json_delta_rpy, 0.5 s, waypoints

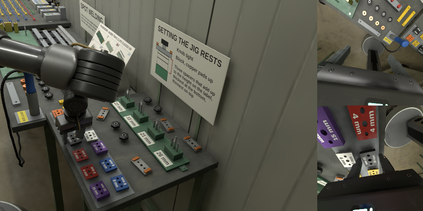R 339 -341 25, 8 27 -96, -96 27 0, 50. L 352 160 349, 0 0 -100, 0 -100 0, 110. Base. Camera -126 -1008 683, 70 48 -53, 61 -79 10

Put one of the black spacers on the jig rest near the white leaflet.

{"right": {"position": {"x": 0.9, "y": -0.1, "z": 4.2}, "grip": 0.25}, "left": {"position": {"x": 0.3, "y": 0.1, "z": -0.2}}}
